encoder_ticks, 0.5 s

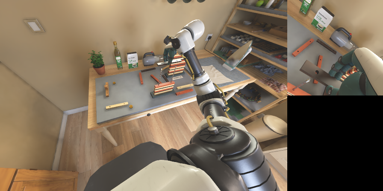R joints 36 52 111 47 -101 23, 485 -447 334, 1 0 -100, 98 -17 1, 17, tips 15 30 124, 23 62 125, 6 63 125, -10 43 56, -22 41 51. Torso joints 340. Base. Head -29 49. Camera 70 -41 666, 55 -31 -77, -48 -88 1
2457,2643,3309,2583,897,2312,17,15,30,124,23,62,125,6,63,125,-10,43,56,-22,41,51,340,0,0,2048,1723,2602

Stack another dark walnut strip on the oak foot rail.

2454,2649,3316,2588,898,2318,2,18,48,118,21,50,121,6,56,122,-10,43,56,-22,42,51,340,-2,0,2046,1724,2602
